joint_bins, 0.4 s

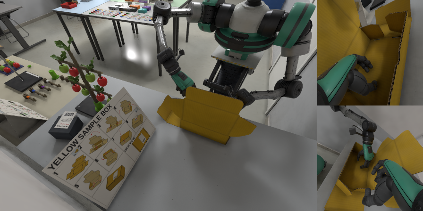R joints 110 42 -112 90 -46 51 122, 510 -77 952, 0 5 -100, 4 100 5, 26, tips 16 18 107, 16 76 108, 7 44 74, -10 40 66, -22 39 60. L joints 21 24 -27 108 31 -71 -2, 487 93 796, 0 -1 -100, -82 57 -1, 36, tips 17 -26 123, 24 -80 125, 6 -75 124, -9 -41 65, -21 -40 59. Torso joints 252. Base. Camera 1005 168 1497, -49 -44 -75, -61 79 -6

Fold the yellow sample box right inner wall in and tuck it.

141 186 119 157 117 120 144 70 128 128 128 128 128 128 128 128 128 128 128 128 128 128 128 128 128 128 128 128 128 128 120 128 128 128 128 128 128 128 128 128 128 128 128 128 128 128 128 128 128 128
